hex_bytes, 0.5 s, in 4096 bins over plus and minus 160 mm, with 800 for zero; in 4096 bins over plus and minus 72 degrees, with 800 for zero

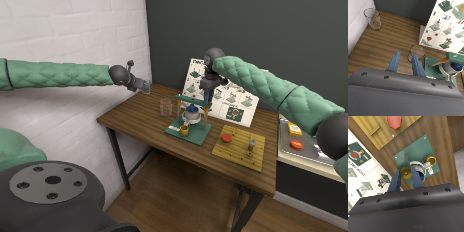R 174 411 710, 0 100 0, -74 0 -68, 27. L -167 388 821, 37 60 71, 89 0 -46, 31. Base. Head 41 35. Camera 610, 0 58 81, 100 0 0

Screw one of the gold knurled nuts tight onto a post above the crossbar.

8008008007FB8006439E1800800800800800800B6E800800800800800
